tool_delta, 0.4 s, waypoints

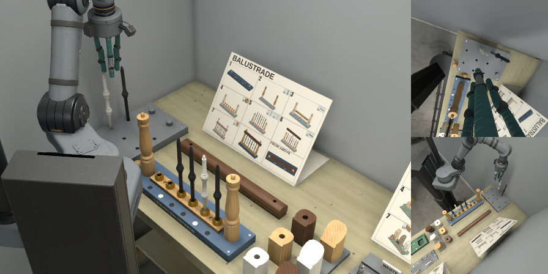R -310 915 1490, -3 100 2, -25 -2 97, 32. Base. Camera 2083, -1 63 78, 100 1 0

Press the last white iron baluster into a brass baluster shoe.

R521554524497500484500 B500500500
